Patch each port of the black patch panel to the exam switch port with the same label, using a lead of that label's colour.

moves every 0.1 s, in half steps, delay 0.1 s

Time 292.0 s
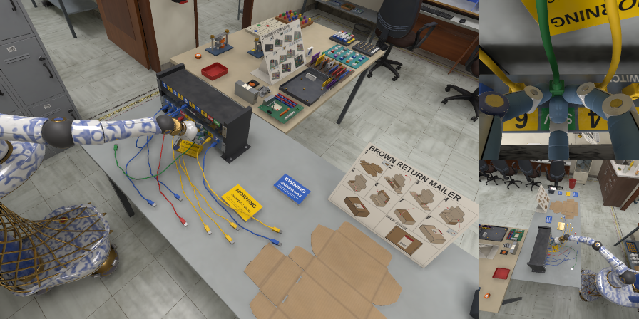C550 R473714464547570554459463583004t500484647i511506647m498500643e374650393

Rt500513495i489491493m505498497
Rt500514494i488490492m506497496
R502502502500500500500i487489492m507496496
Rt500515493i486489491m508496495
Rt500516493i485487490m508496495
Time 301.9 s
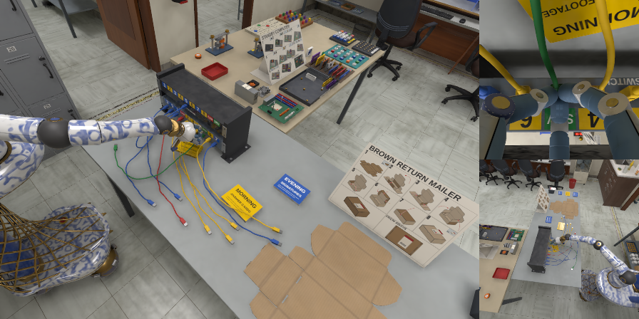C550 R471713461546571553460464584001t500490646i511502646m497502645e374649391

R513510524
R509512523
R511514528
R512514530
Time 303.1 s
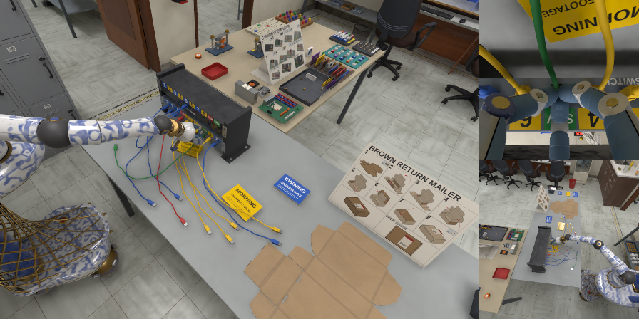C550 R471713461547571553460464584001t500490646i511502646m497502645e374648391

hold
R512508536
R511510542
R512512546
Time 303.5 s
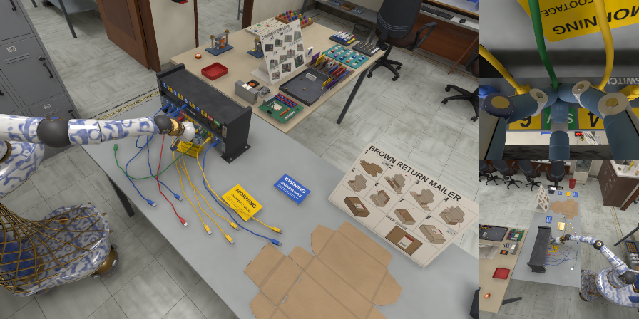C550 R471713462547571552460464585001t500489646i511501646m497502645e374648391

R516512548
hold
R516512546
R507508507500500502500 B500500500
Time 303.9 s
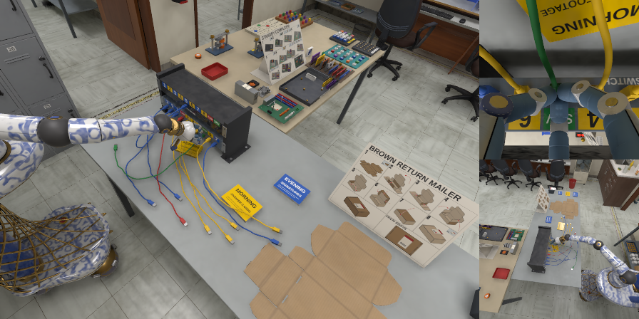C550 R471713462547572551461465585001t500488646i511500646m497502644e374648392

hold
hold
R506508515502498498500
hold
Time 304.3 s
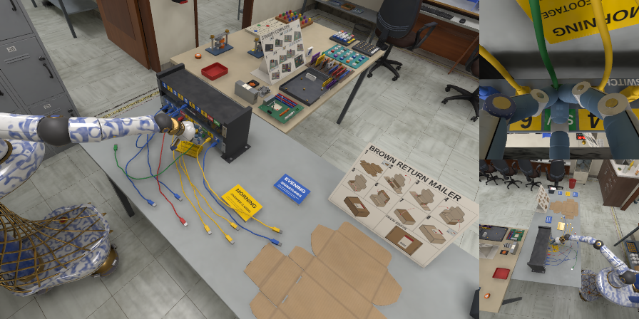C550 R471714461546573550462465586000t500490646i510502646m497503645e374646392

R506508517502498498500
R507508523504498497500
R508510529504496497500
R510510533504496497500
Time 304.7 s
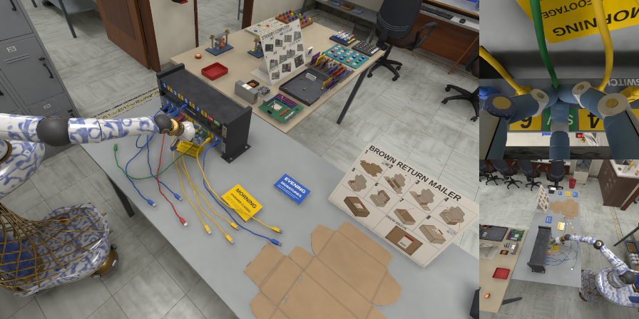C550 R471714461547572551461465585000t500490646i510502646m497503645e374647391

R510510535504496497500
R511512540504496497500
R511512540506496497500
hold
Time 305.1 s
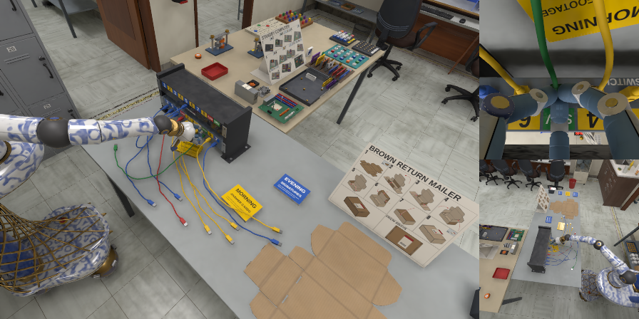C550 R471713462548570553460464584000t500489645i510502646m497502644e374648391

hold
R506512531
R501512526t500503499i494500497m500499499
R492510515t500497500i501504499m493504501
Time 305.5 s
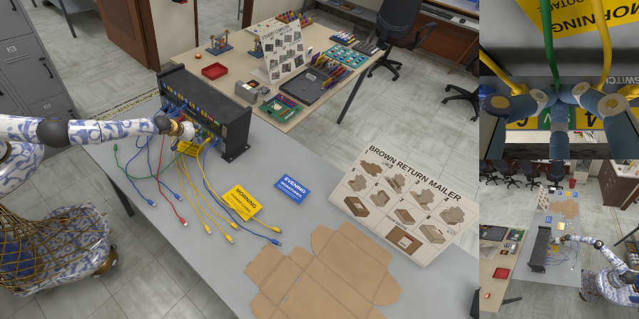C550 R471713462548570553459464584000t500490645i509502646m497502645e374648391

R480508502502496500500t500492501i506507500m488507502
R466500484t500492501i508507501m489507502
R456486466502494502500t500494501
R457462458500492502500t500496501
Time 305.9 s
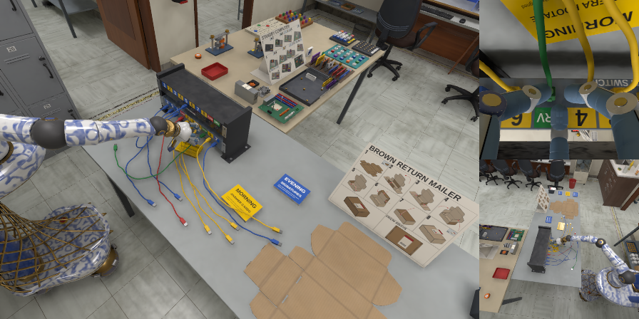C550 R466713461547569555458464583018t500482646i514508646m486508646e373643385

R461442459500490502500t500499500m498501500
R460430467500490502500t500501500m499500500
R457420476500490502500
R446416495500488502500e471446458
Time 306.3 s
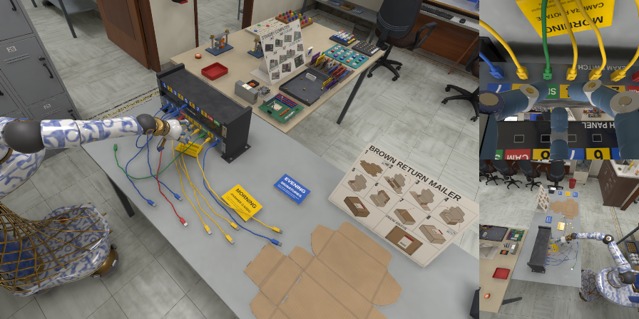C550 R457700452544570557453464580022t500480647i516509646m484510647e368633372

R434418516500486502500e470444468
R417432532498486502500e468436480
R404452545498484502500e471438490
R395478554498482502500e474446497
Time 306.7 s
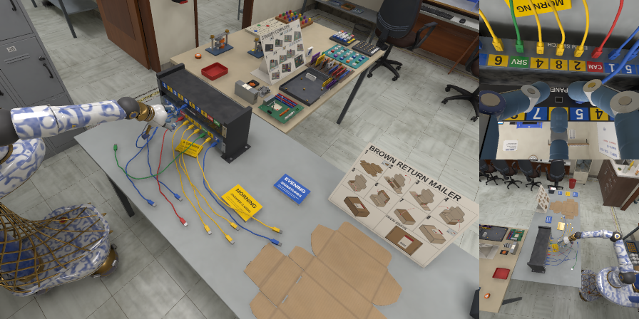C550 R441685456538570560446464576022t500481647i517509646m484509647e361619365

R388500557500480502500
R384512558500480502500
R384518558498480502500
R384524558498482502500
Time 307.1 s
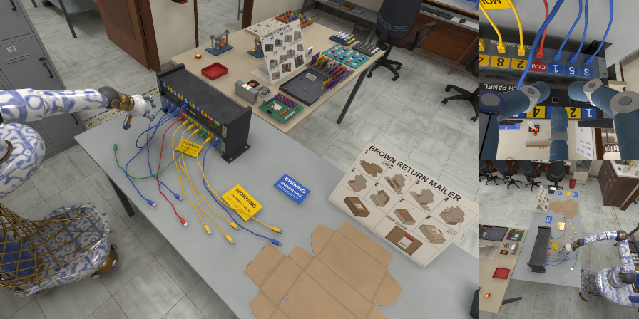C550 R417685468530571564437465569022t500481647i517509646m484509647e356607367

R388528557498482502500
R388530557498482502500
R386532557498482500500
R384532556498482500500
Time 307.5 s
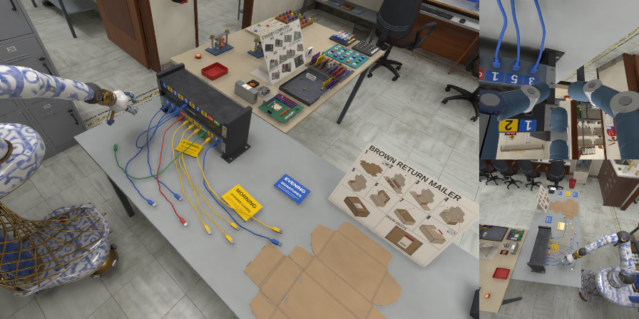C550 R392691480521572566428466561022t500481647i517509646m484509647e353596379

R384528558498482502500
R386518556498482502500
R386508557498482502500
R386500557498482500500
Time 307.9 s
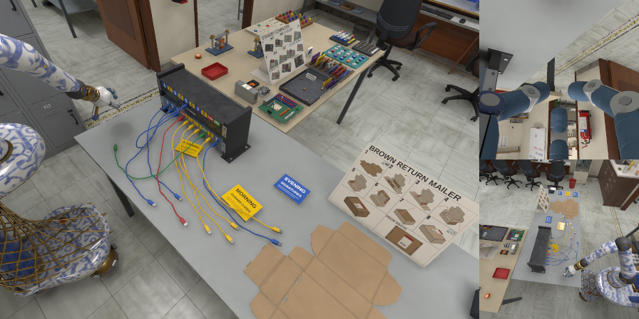C550 R367696492512573567421466551022t500481647i517509646m484509647e345585403

R386494557498484500500
R393492553498484500500
R406494545498486500500
R434496532498490502500
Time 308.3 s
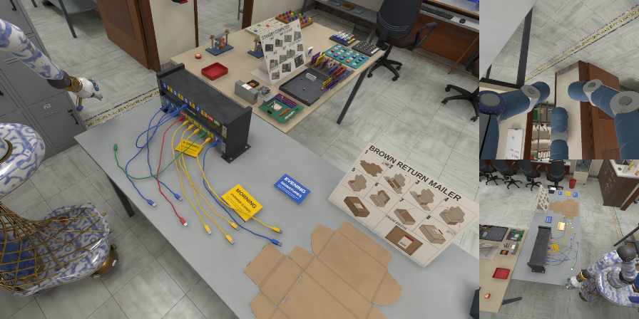C550 R343695504504574567415467542022t500481647i517509646m484509647e334579419

R459498519498494502500
R483498510500496500500
R494498503
hold
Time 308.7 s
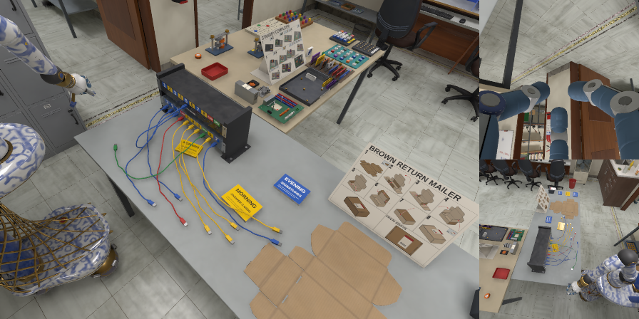C550 R335695508502575567414467539022t500481647i517509646m484509647e329578424

hold
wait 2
B500498500
B500493500
B501486500
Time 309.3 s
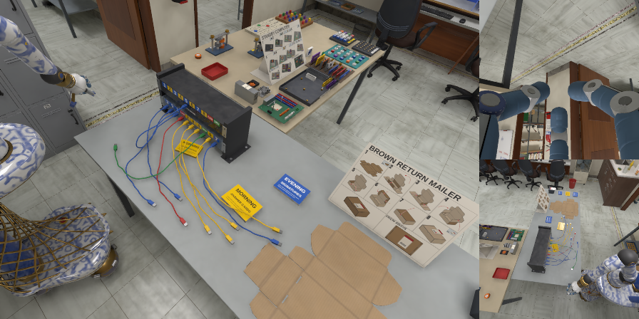C550 R335695508501575567414467538022t500481647i517509646m484509647e330578424

R502500498 B501479500
B502472501
B502466501
B502460501
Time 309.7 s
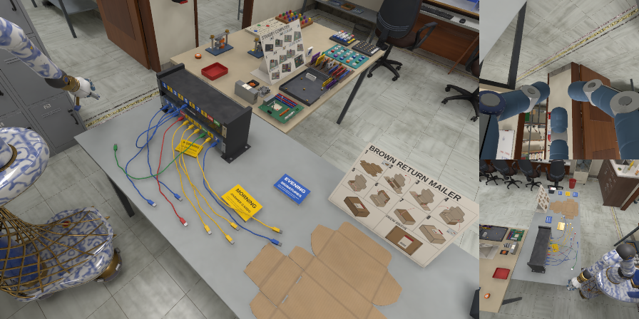C550 R343695501501575567413467538022t500481647i517509646m484509647e336578419

B502454501
B503450501
B503445501
B503443501
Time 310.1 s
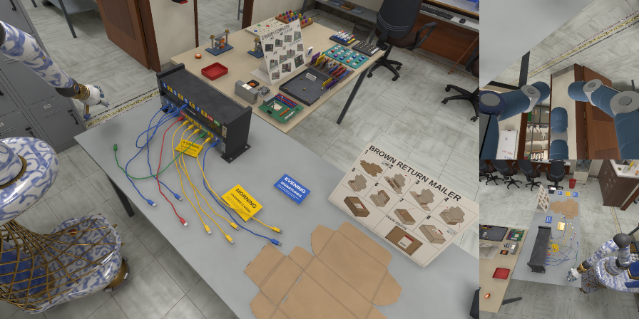C550 R359695488501575567413467538022t500481647i517509646m484509647e351578406

B503440501
B503439501
B503438501
B503439501
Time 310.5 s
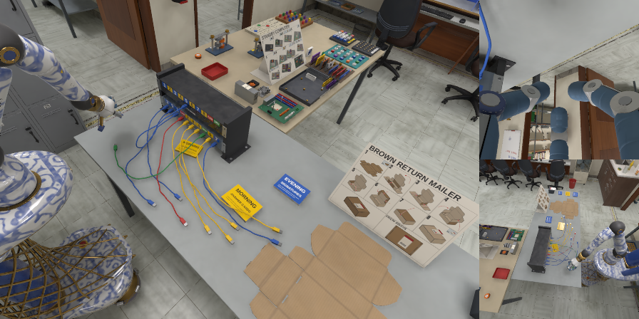C550 R379695471501575567413467538022t500481647i517509646m484509647e371578390

B503439501
B503442501
B503446501
B503449501
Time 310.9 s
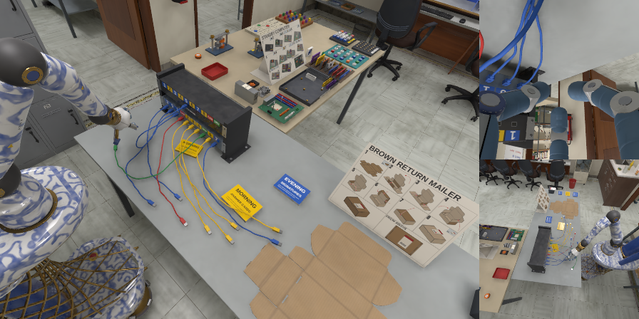C550 R398695455501574567413467537022t500481647i517509646m484509647e391578373

B502454501
B502459501
B502465501
B502471501
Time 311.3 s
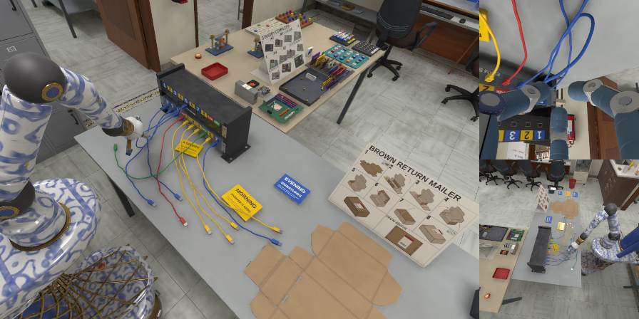C550 R413695443500574567413467537022t500481647i517509646m484509647e407578360

B501478500
B501485500
B500493500
hold
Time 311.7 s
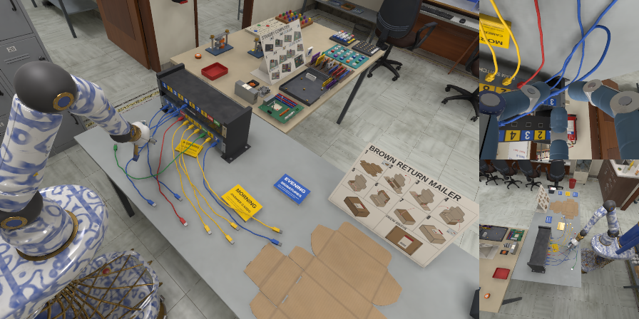C550 R420695438500574567413467537022t500481647i517509646m484509647e415578354

hold
hold
hold
R490504503500498500500
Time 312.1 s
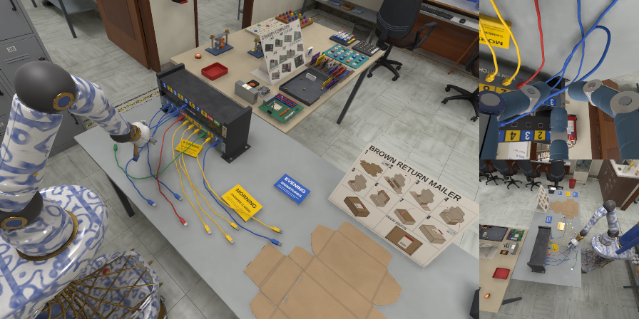C550 R419695438500575567413467537022t500481647i517509646m484509647e415578354

R473508508500496500500
R449518515500494500500
R429528520498492500500
R410536526498490500500
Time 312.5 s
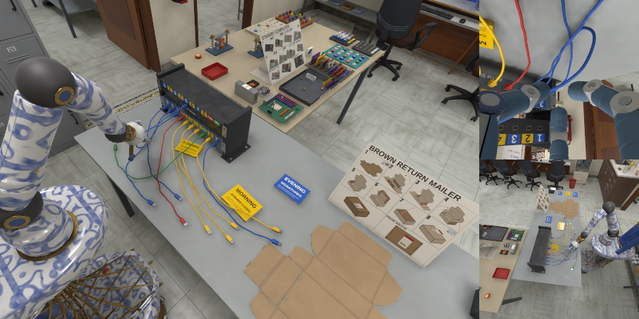C550 R411698440498575566412467534022t500481647i517509646m484509647e413579358

R397540532498486502500
R390542533498486502500
R393542532498486500500
R406548525498488500500
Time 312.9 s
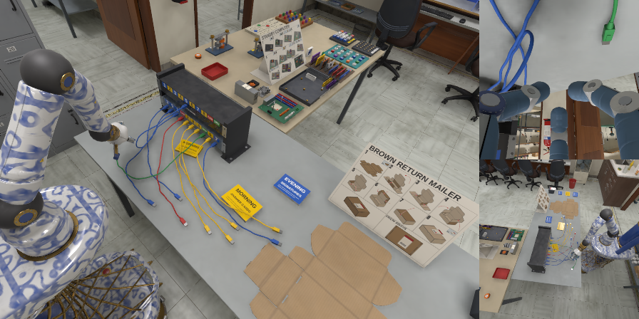C550 R389707447491576565409467526022t500481647i517509646m484509647e404583373

R427552520500488500500
R454552514500490500500
R475548507498492500500
R492536501
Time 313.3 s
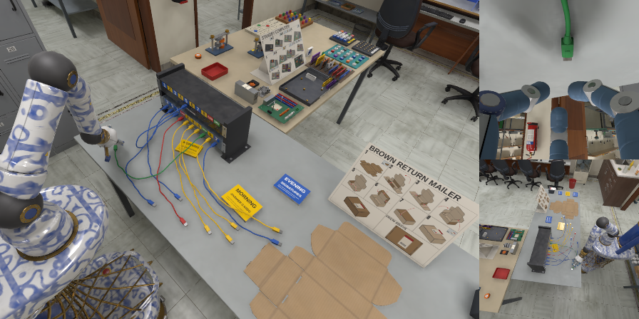C550 R375718450486576563407468519022t500481647i517509646m484509647e397592387

R498522500500498500500
R500510500
hold
hold
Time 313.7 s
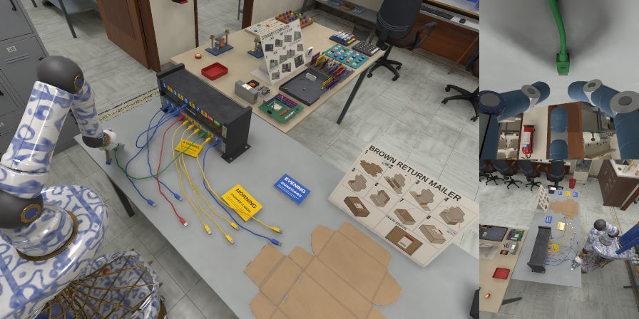C550 R374722451485577563407468517022t500481647i517509646m484509647e398597391

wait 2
R498508502500496500500
R495518505e515520510
R493526507500494500500e514528516
R493528507
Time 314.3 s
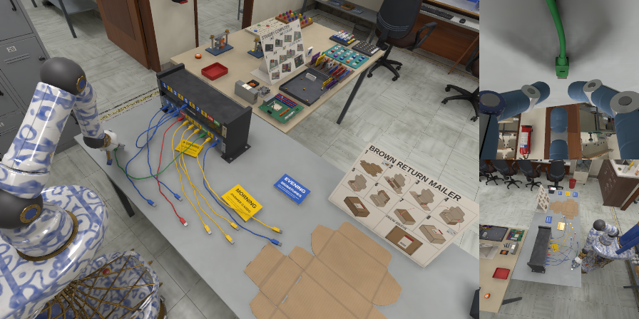C550 R374724451484577562406468516022t500481647i517509646m484509647e399599392

R494528503500496502500
R498522502
R502516500500500500500
R500510500
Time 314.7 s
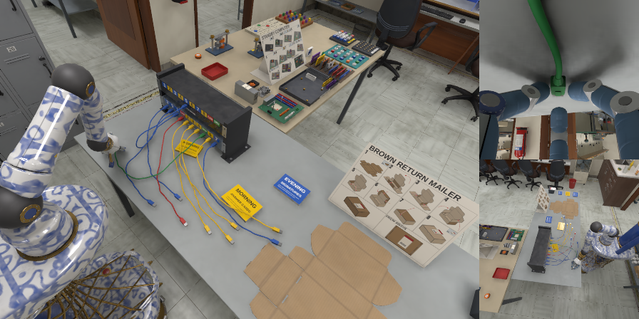C550 R373730452482577562406467513022t500481647i517509646m484509647e401604395

R498508500
Rt500501501i498499500m502499500
Rt500503501i497498500m504498500
hold
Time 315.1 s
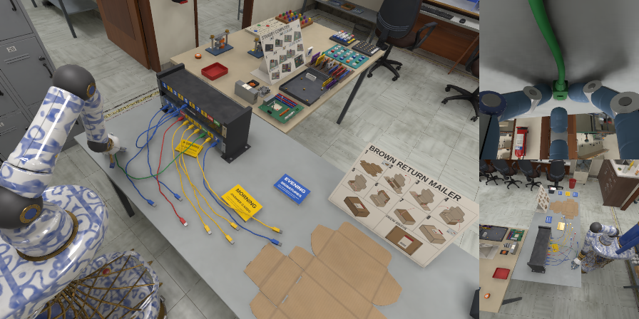C550 R373731452482576562406468513019t500484645i515510646m484509647e400605396

Rt500497501i502500501m504498500
Rm504497500
Rm504497500
Rm504497500
